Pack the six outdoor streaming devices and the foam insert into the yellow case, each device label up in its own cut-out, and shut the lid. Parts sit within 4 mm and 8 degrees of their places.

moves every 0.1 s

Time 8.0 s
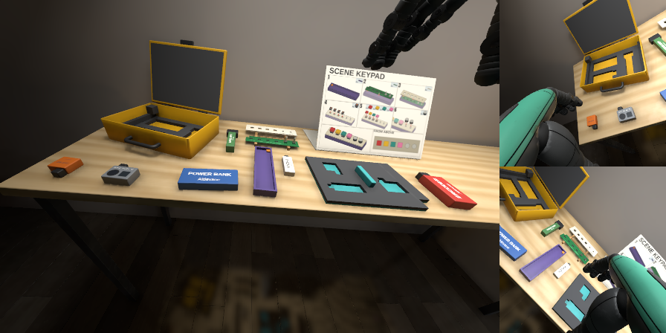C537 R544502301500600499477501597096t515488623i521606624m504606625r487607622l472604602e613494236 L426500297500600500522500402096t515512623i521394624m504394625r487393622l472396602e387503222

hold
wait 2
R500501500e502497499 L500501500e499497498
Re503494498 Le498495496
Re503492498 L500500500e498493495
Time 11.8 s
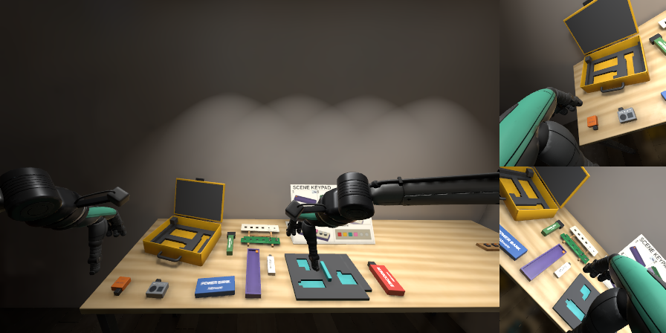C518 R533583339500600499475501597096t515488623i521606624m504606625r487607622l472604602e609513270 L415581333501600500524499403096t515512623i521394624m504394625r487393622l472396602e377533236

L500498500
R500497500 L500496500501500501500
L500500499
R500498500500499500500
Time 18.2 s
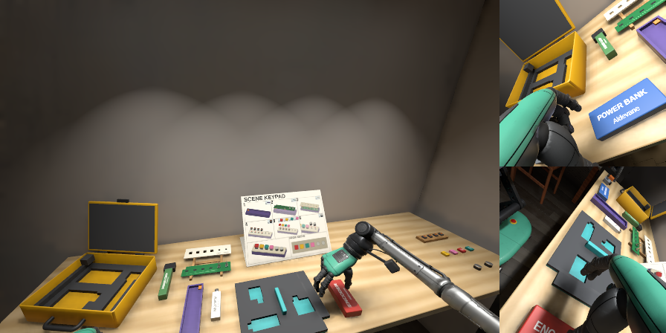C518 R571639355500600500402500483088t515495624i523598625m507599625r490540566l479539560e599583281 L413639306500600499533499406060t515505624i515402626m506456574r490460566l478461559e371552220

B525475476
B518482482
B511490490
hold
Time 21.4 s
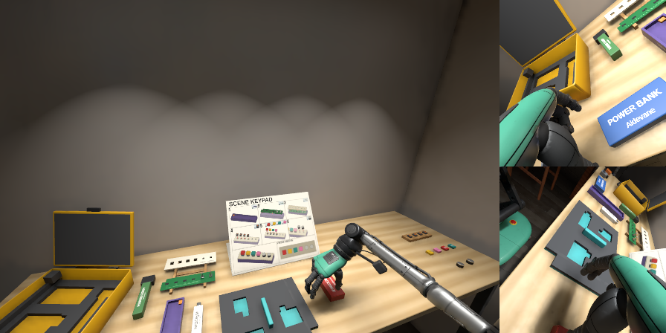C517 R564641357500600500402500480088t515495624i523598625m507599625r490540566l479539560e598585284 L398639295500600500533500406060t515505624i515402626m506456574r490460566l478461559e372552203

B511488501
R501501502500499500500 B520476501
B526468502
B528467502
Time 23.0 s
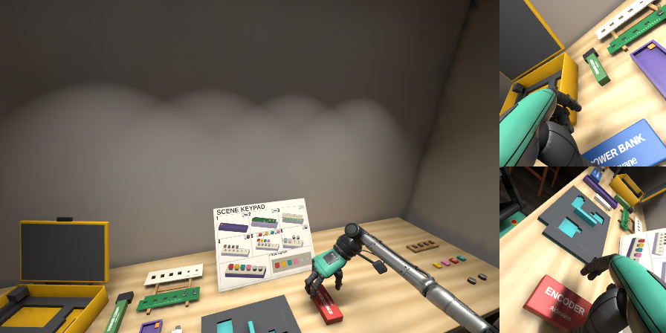C517 R564641357500600500402500479088t515495624i523598625m507599625r490540566l479539560e598585285 L398639295500600500533500406060t515505624i515402626m506456574r490460566l478461559e372552203

R501507501t500504500i500496500m500497500 L505502496t500497500i500503500
R501513500t500506500i500494500m500495500 L509506490t500495500i500504500
R501519498i500494500m500495500 L512513484i500504500
R501521498t500504500i500496500m500495500 L512519483t500496500i500504500
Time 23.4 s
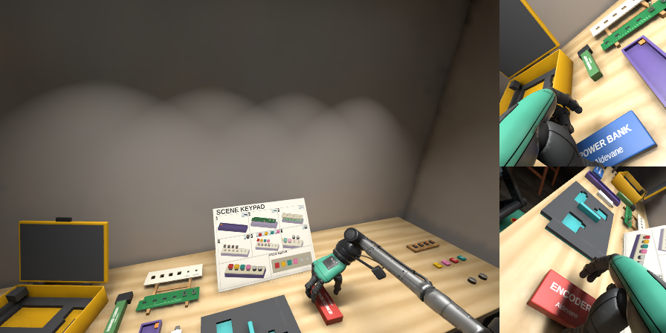C518 R564647356500600500402500479077t515501624i523592625m507594625r490540566l479539560e596586284 L402643290500600500533500406053t515500625i515406626m506456574r490460566l478461559e372553202

R500518499t500504500m500498500 L509524488500501500500t500499500i500501500
R500511500t500510501i500495501m500496500r500500498l500500498 L504526496t500491501i500507501m500500499r500500499
R500505501t500501500i500499500m500498500r499500500l501500500 L501520499t500498500i500501500m500501500r500499500
Ri500501500r500500501 L500512500t500495500i500504500m500500499l501500500
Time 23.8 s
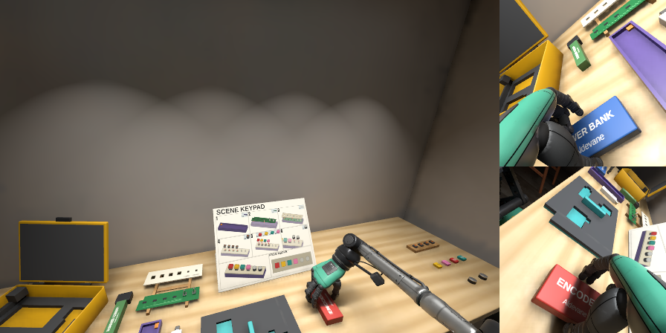C518 R564652356500600500402500479068t515506625i523589626m507590625r490540565l479539559e595588285 L404652287500600500533500405046t515495625i515411626m506457574r490460566l478461559e372554206

Rr500500501l500500501 Lt500487500i501513500m500500497r500500498l501500498
Lt500499500i500500499m500500501r500501500l501500500
Lt500506499i500495499l500500501
L500500500t499509499i499491499m500500502r500500501
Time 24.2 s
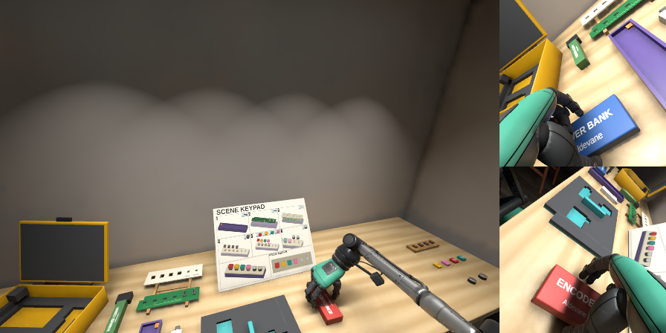C517 R564652356500600500402500479071t515504624i523590625m507590625r490540566l478539560e595588285 L403653287500600500533500405045t515494625i515412625m506457574r490460566l479461559e372555207

Li500496500
Rt500503500i500498500m500497500 Lt500497500i500504500
R501499500t500505500i500496500m500495500 L500499500501499500500t500494500
Rt500505500i500495500m500495500 L500499499i500505500
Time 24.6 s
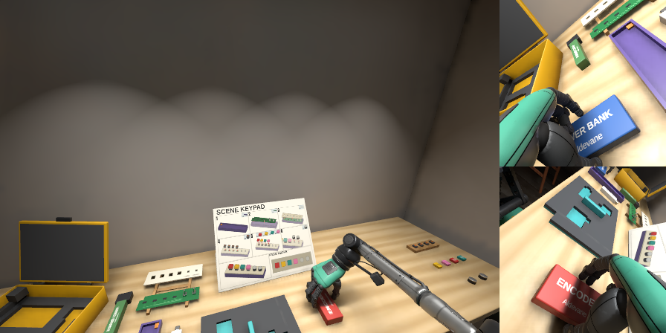C518 R565652356500600500402500479065t515507624i523587625m507586625r490540566l478539560e595588285 L404653287500600500533500406042t515493624i515414625m506457574r490460566l479461560e372555207

R501499500t500505500i500495500m500495500 Lt500495500i500505500
R500499500t500505500i500495500m500495500 Lt500496500i500505500
Rt500504500i500495500m500495500 Lt500496500i500505500
Rt500504500i500495500m500499500 Lt500496500i500501500
Rt500501500i501500500 Lt500501500i500501500
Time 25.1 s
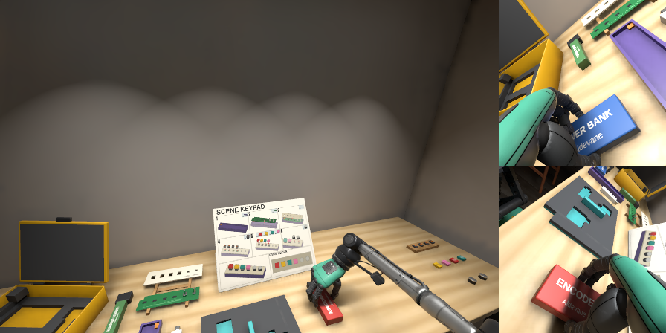C518 R565651356500600500402500479056t515511624i524582626m507582625r490540566l478539560e595588285 L404653287500600500533501406037t515489624i515417625m506457574r490460566l479461560e372555207

Rt500506500i500499500m500497500r500500499l500500499 Lt500496500i500506500m500500499r500500499l500500499
Rt500511499i500496500m500494499r500500497l501500497 Lt501491499i501511499m500500497r500500497l500500497
Rt501513499i499494500m499493499 Lt501487499i501514499l501500497
R500499500r500500497l501501497 L500499500m500500497r500500497
R500495500t501514498i499493499m500492498r500500497 L500495500t501486499i501514499m500500497r500500497l501499498
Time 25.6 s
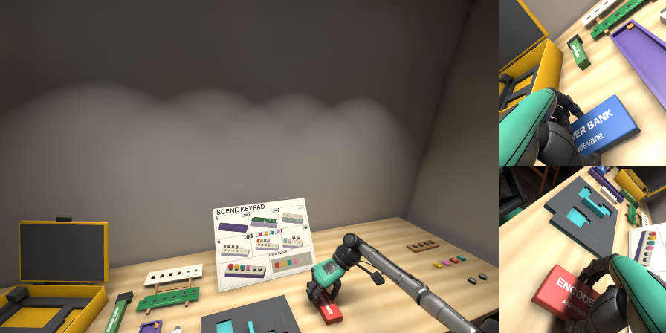C518 R565651356500600500402500479054t515513624i523581626m506581626r490540562l479540556e595588285 L404653287500600500533500406034t515487624i515419625m506457571r490460562l479461557e372555207

R500489500500501500500r500500497l500500498 L500490500m500500497l501500498
R499479500500502500500i500493499r500500497l500500498 L501480502i501514498m500500497r500500497l500500498
R496472499500504500500l500500498 L502471505500501500500m500500497l500500498
R489470497500511500500t500514499r500501497l500501498 L504466514m500500497r500499497l500500498
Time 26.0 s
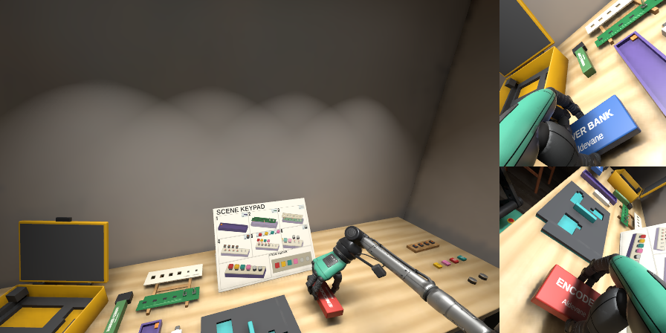C518 R563642356500600500401500484053t515512624i524581625m507581625r490540559l479540554e598586283 L404644289500600501533501406034t515488625i515420625m506456567r490460559l479460554e372553203

R481473496500518500500 L507467525500502500500
R473478495500525500500l500501498 L510470537500504499500m500500497l500499498
R469482495501529501500r500501499 L511474544499504499500m500499498r499499498
R467484494501531501500 L511476546499504500500
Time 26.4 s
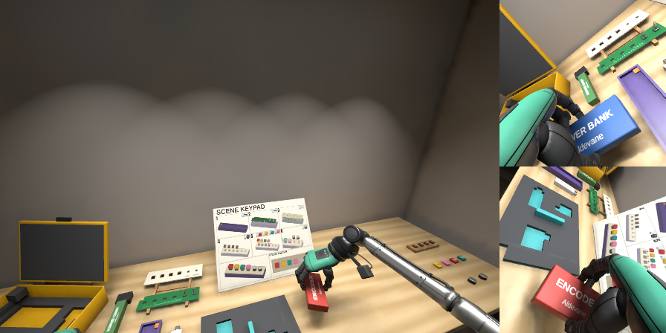C518 R552634354501600500402501521053t515512624i524581625m507581625r490541557l478541552e605584276 L408633305500600500528500404035t515488625i515420625m506456564r490459557l478459552e371552212

R467485494500531501500e513492487 L511478542500504500500
R467487495500531501500t501514498m499493499r499501499e509493492 L508483531m500499499r500498499l500499499
R467491496501531501500 L505488520501502500500
R467497497501531501500 L503494509
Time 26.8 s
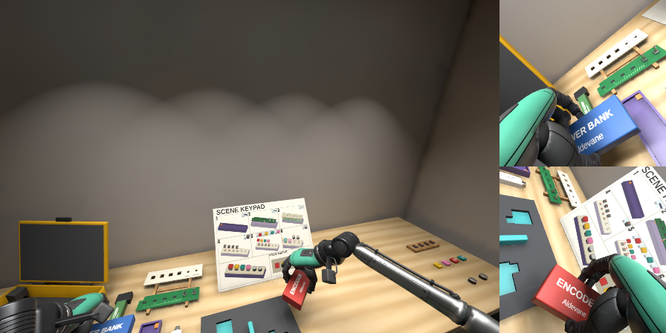C518 R538630352501600500422501562053t515512624i524581625m506581625r490542556l478541551e608583272 L411627317500600500524500403035t515488625i515420625m506455563r490457556l478458551e372551225

R467502498500531501500
R467506500500531501500
R467507501500531500500
R467506501501532500500
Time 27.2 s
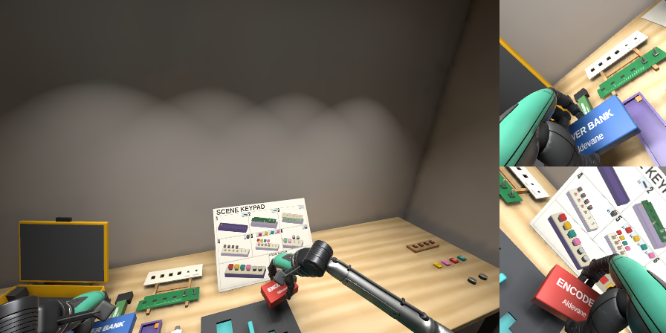C518 R524633353500600499457501590053t515512624i524581625m506581625r490542556l478541551e600592274 L411627317500600500524500403035t515488625i515420625m506455563r490457556l478458551e372551225

R466504500501532500500
R464501499500531500500
R462497497500531499500
R460494496500532499500
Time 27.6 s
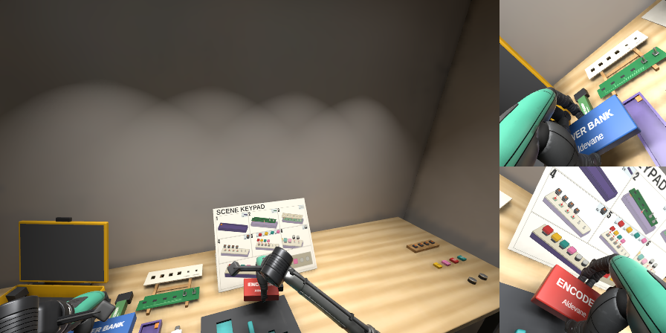C518 R509633352499600500502500600053t515512624i524581625m506581625r490542556l478541551e580604279 L411627317500600500524500403035t515488625i515420625m506455563r490457556l478458551e372551225

R459492495500532499500
R460491495500530499500
R463492495500527499500
R472493495500521500500
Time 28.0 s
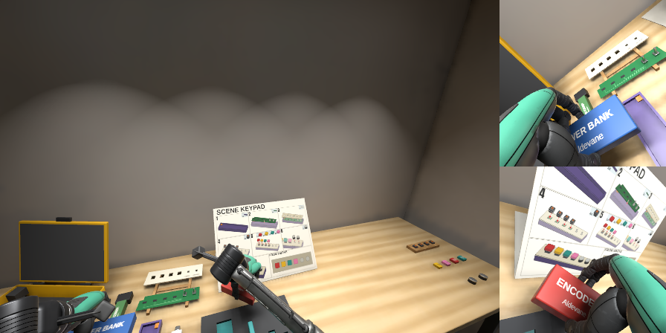C518 R493630351500600500543500590053t515512624i524581625m506581625r490542556l478541551e554607284 L411627317500600500524500403035t515488625i515420625m506455563r490457556l478458551e373551225

R482495496500514500500
R492497498500507499500
Lt499486498
hold
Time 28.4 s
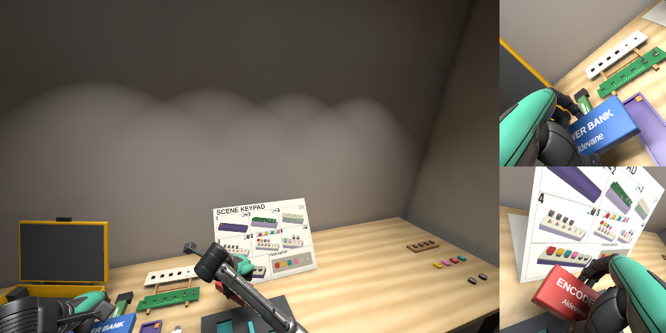C518 R489629350500600500551500586053t515512624i524581625m506581625r490542556l478541551e546606285 L411627317500600500524500403035t514488624i515420625m506455563r490457556l478458551e372551225

hold
hold
B502505505
B506514513
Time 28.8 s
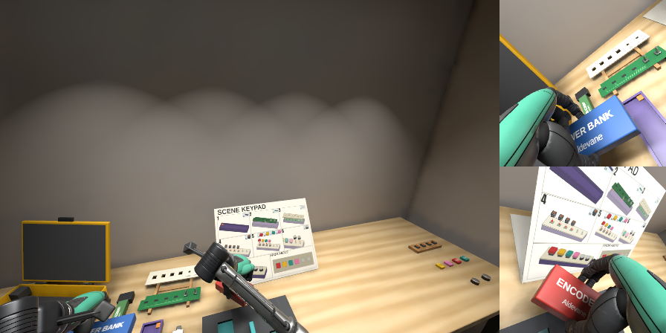C518 R489629350500600500551500586053t515512624i524581625m506581625r490542556l478541551e546606285 L411627317500600500524500403035t514488624i515420625m506455563r490457556l478458551e372551226

B510525522
Lt501486499 B514534531
B517543540
B519550547
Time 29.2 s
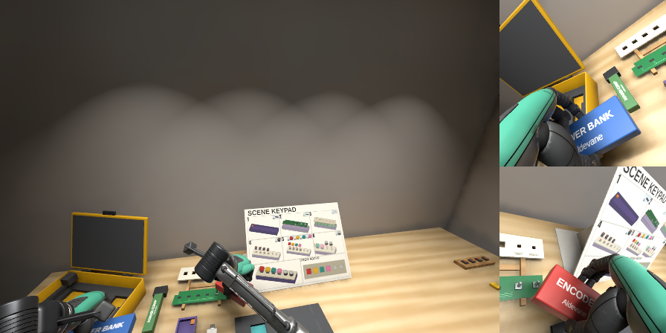C518 R489629350500600500551500586053t515512624i524581625m506581625r490542556l478541551e550606284 L411627317500600500524500403035t514488625i515420625m506455563r490457556l478458551e375551227

R498499499500500500500 B520556552
B522560556
B523563558
Lt502485498 B524564559
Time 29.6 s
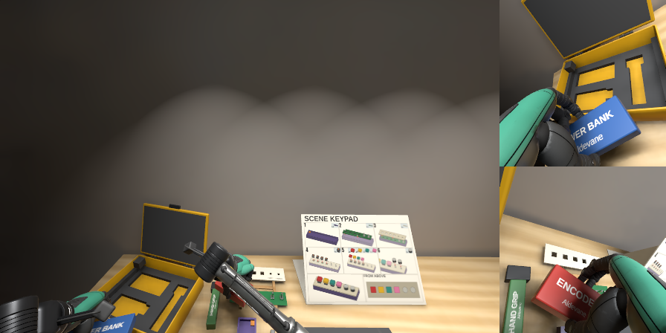C518 R489629350500600500551500586053t515512624i524581625m506581625r490542556l478541551e551606283 L411627317500600500524500403035t514488625i515420625m506455563r490457556l478458551e376551227

B523563558
R501498499 B522560555
B521556551
L502496498 B519549545
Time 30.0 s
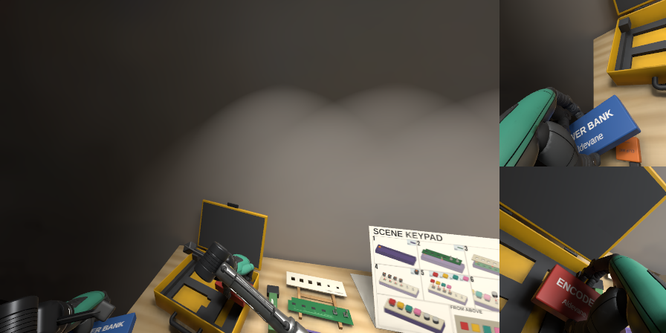C518 R489629350501600500551500586053t515512624i524581625m506581625r490542556l478541551e551606284 L411627317501600500524500403035t515488624i515420625m506455563r490457556l478458551e376551227

B516541538
B513533530
B509523522
B505512512
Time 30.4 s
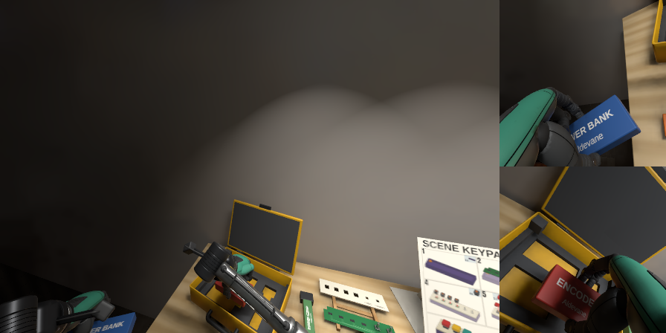C518 R490629350501600500551500586053t515512624i524581625m506581625r490542556l478541551e548606285 L412627317501600500524500403035t515488624i515420625m506455563r490457556l478458551e375551225

hold
hold
hold
hold
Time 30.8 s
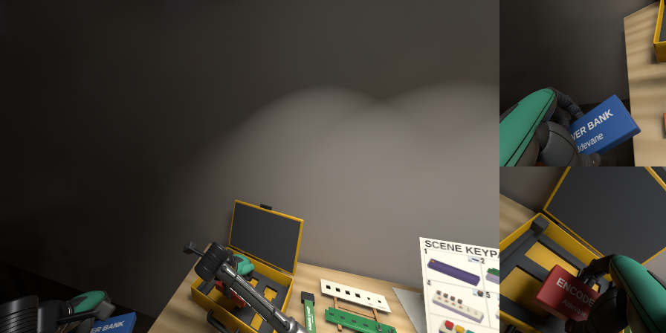C518 R489629350500600500551500586053t515512624i524581625m506581625r490542556l478541551e545606285 L411627317500600500524500403035t515488624i515420625m506455563r490457556l478458551e372551225

hold
hold
hold
hold
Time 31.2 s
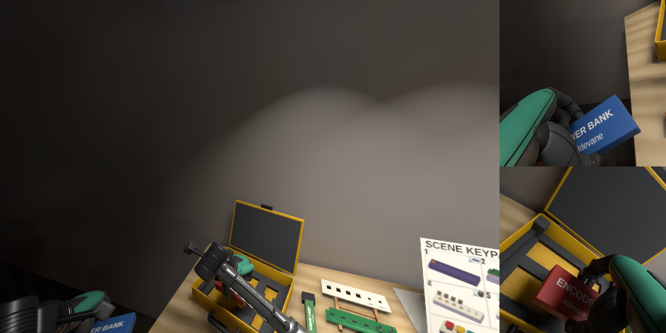C518 R489629350500600500551500586053t515512624i524581625m506581625r490542556l478541551e546606285 L411627317501600500524500403035t515488624i515420625m506455563r490457556l478458551e372551225

hold
hold
R495499504 L504498504500503500500
R490499510 L509497510500507500500
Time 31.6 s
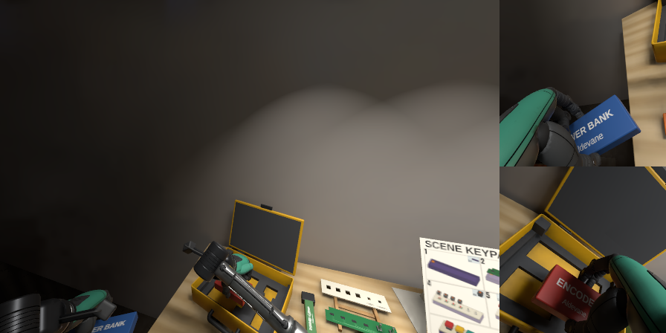C518 R488629351500600500551500586053t515512624i524581625m506581625r490542556l478541551e545606286 L412627319500600500521500402035t515488624i515420625m506455563r490457556l478458551e373551226

R484498517 L514497516500512500500
R480499520 L516497520500514500500
R482499518500499500500 L515497518500513501500
R487498513 L511497513500509500500
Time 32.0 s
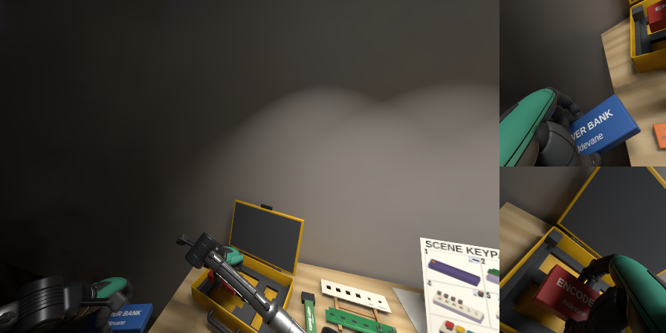C518 R481629359501600499550500586053t515512624i524581625m506581625r490542556l478541551e537601289 L418626326500600500503500400035t515488624i515420625m506455563r490457556l478458551e374550233

R494498506 L506497505500505500500
Rt500514499i499493500m501493499r500501499 L502497501
hold
Lt500486498
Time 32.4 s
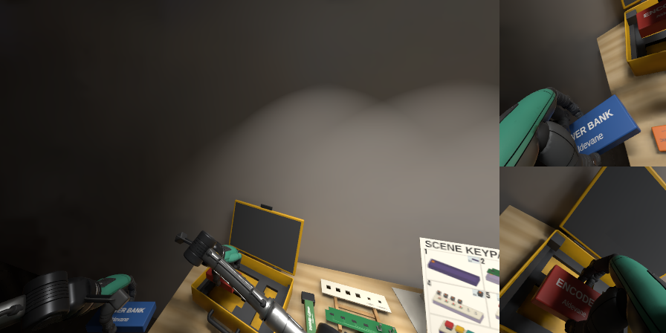C518 R480629360500600500550500586053t515512624i523581626m507581625r490543556l478541551e535600290 L419626327500600500500500400035t515488624i515420625m506455563r490457556l478458551e375550235

R500499500
R500503500
R500509499500500501500
R500518498499500501500
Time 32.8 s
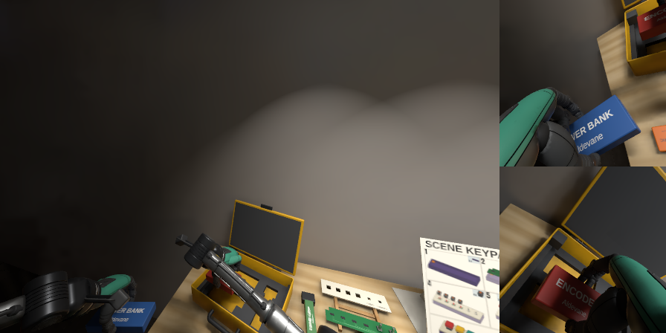C518 R479632360500600500550501586053t514512624i523581626m507581625r490543556l478541551e536600289 L419626327500600500500500400035t515488624i515420625m506455563r490457556l478458551e375550235

R500525498498500501500
R499528498497500501500
R500525499496500500500
R500517499495500500500
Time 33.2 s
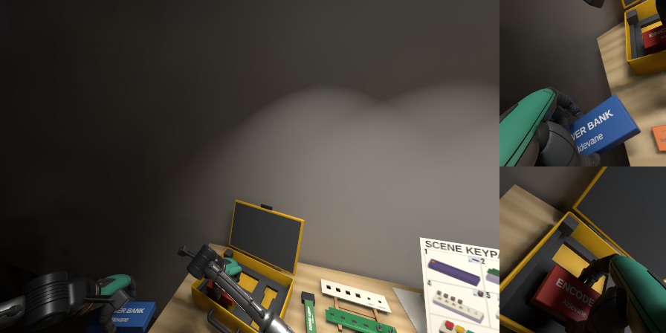C518 R479643359499600494550505586053t514512624i523581626m507581626r490543556l478541551e535602287 L419626327500600500500500400035t515488624i515420625m506455563r490457556l478458551e375550235

R500509499496500500500
R500502499498500500500
Rt502514498
hold
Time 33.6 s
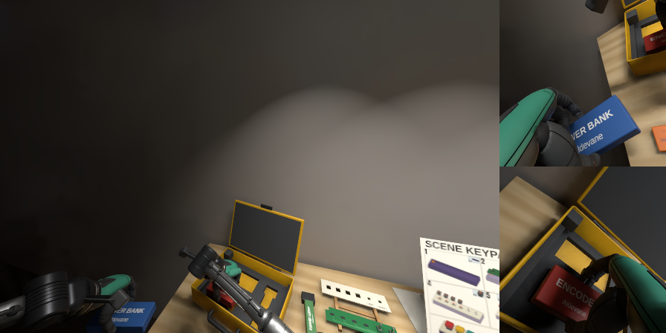C518 R479645359499600491550508586053t515513624i523581626m507581626r490543556l478541551e534601288 L419626327500600500500500400035t515488624i515420625m506455563r490457556l478458551e375550235

hold
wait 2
R501500500
R501501500499500500500
R501502500
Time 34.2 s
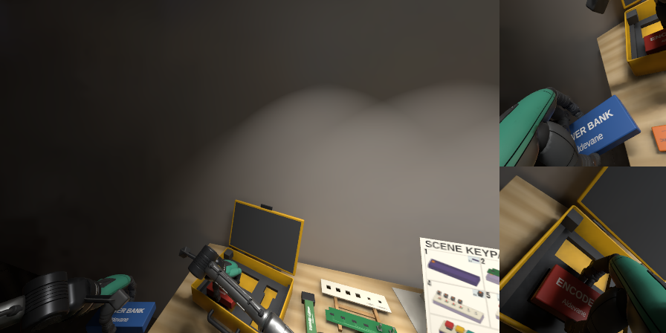C518 R479646359499600491551509586053t516513624i523581626m507581626r490543556l478541551e534601288 L419626327500600500500500400035t515488624i515420625m506455563r490457556l478458551e375550235

R500502501
R500503501
R500502501
hold
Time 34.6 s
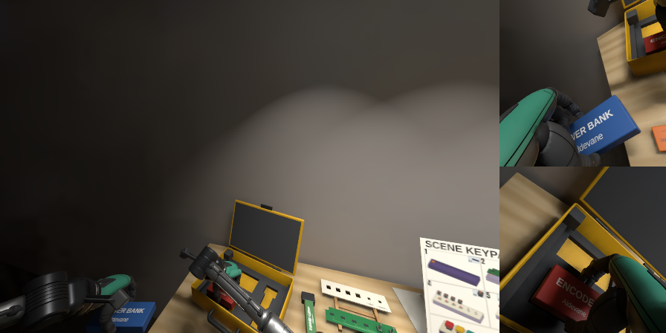C518 R479647360499600490550509586053t516513624i523581626m507581626r490543556l478541551e533601288 L419626327500600500500500400035t515488624i515420625m506455563r490457556l478458551e375550235

R500500501501501500500
R500502500503501500500
R500503498505500500500
R501504497505500501500
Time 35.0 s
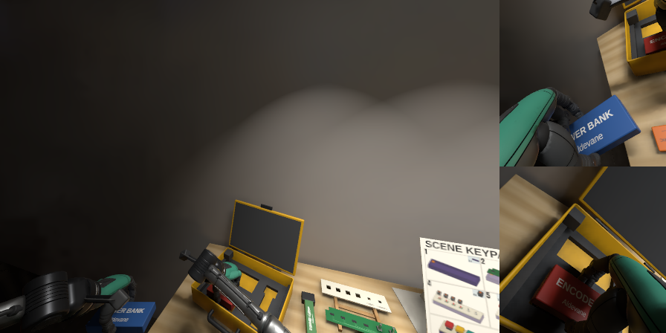C518 R479648360499600494551505586053t515512624i523581626m507581626r490543556l478541551e534602287 L419626327500600500500500400035t515488624i515420625m506455563r490457556l478458551e375550235

R501504498504500501500
R501504498503500500500
R500502498
R500501499
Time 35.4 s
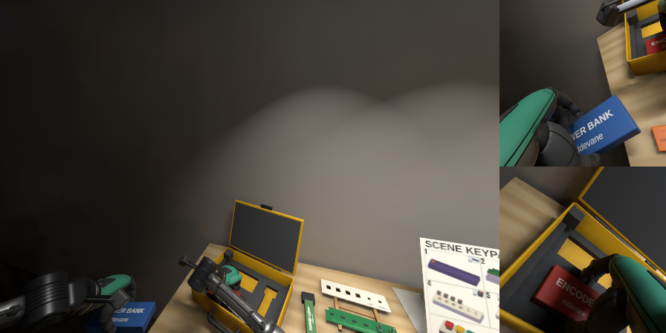C518 R479650359499600498551502586053t515512624i523581626m507581626r490543556l478541551e535604285 L419626327500600500500500400035t515488624i515420625m506455563r490457556l478458551e375550235

hold
hold
R500500500t500507500i500497500m500497500
R500501500t499500500i500499500m500499500
Rt500499500i500501500m500501500 L501499500
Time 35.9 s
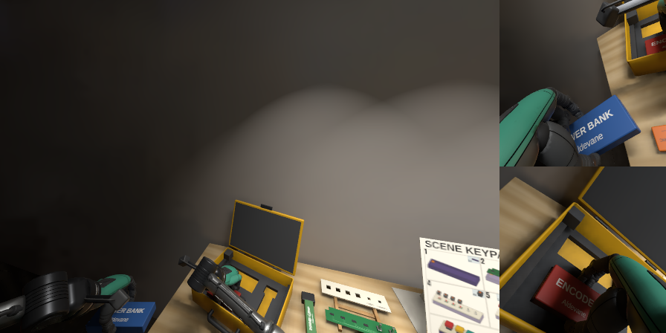C518 R479650360499600499551502586055t515511624i523581626m507581625r490543556l478541551e535604285 L419626327500600500500500400035t515488624i515420625m506455563r490457556l478458551e375550235

R500500499t500499500i500502500m500502500 L502499501
R500496499t500499500i500503500m500503500
R501490500t500498500i500504500m500504500e504498504 L501498502
R501479500t500497500i500504500m500505500r500499504l500499502 L501498501500501500500
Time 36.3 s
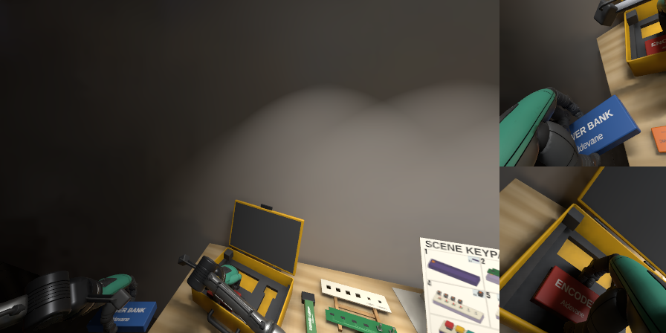C518 R479648359499600499551502586059t515509624i523584626m507584625r490543556l478541551e535603286 L419626327500600500500500400035t515488624i515420625m506455563r490457556l478458551e375550235

R501469499l501498505 L502498501
R503464497500497500500m499502500r500498507l500499504 L502498501
R506465493500492500500
R512474485500484500500r500501503l500500502 L502499501
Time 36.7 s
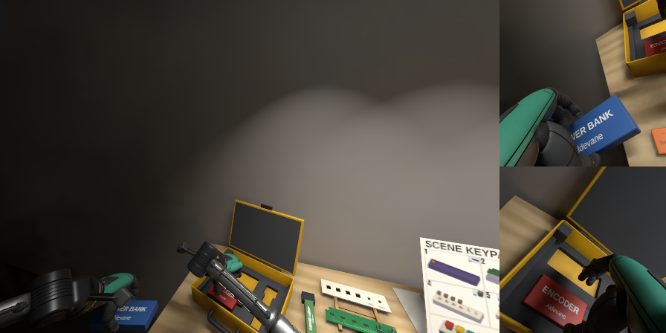C518 R480635358499600499546502589065t515507624i523587626m506587625r490541563l478540556e539603288 L420626328500600500500500400035t515488624i515420625m506455563r490457556l478458551e375550236

R517483478500477500500r500500502 L503499503500501500500
R521490472500472499500r500500502e550511490 L509499509500502500500
R523492470500470499500r500499502l501500502e555507489 L516499517500504500500
R523494471500469500500 L526501529500506500500e514499533
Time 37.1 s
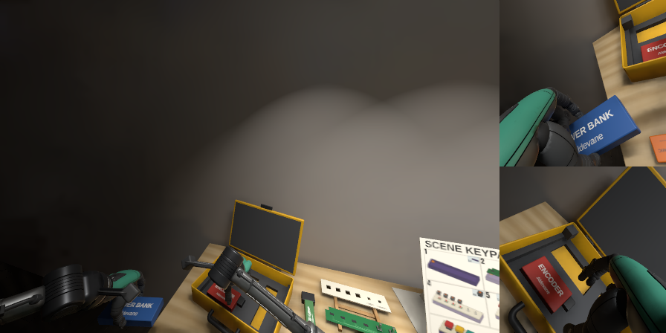C517 R489629347500600500510500600065t515507624i523587626m506587625r490541565l478540558e558607284 L423626332500600500496500400035t514488624i515420625m506455563r490457556l478458551e377551241

R521495473500471500500 L532503538500508500500e521500542
R516496479500478500500l500500501 L536503543500509500500e527501545
R510497486499486500500 L537503543501509500500e531503544
R505498493499493500500 L537502541501509500500e533505540
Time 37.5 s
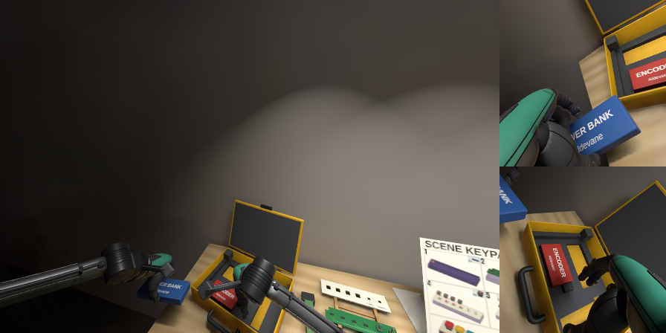C518 R495627338500600501477499597065t515507624i523587626m506587625r490540566l478540559e574606279 L438629349500600499484499401035t514488624i515420625m506455563r490457556l478458551e388551259

L533503538501509500500e533507534
L525501530501507499500e527506525
L517500519501504500500e519504516
L508499509e510502508
